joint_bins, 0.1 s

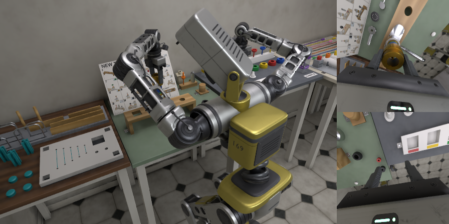R joints 124 77 -100 108 -75 110 -137, 361 -380 981, 1 0 -100, -18 -98 0, 65. L joints 129 15 -114 74 129 -91 146, 476 66 1026, 0 0 -100, -100 -8 0, 53. Torso joints 286. Base. Camera -442 565 1535, 71 -42 -56, -56 -83 -8

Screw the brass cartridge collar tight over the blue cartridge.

128 128 128 128 128 128 128 151 129 127 124 130 130 132 127 109 127 128 128 128
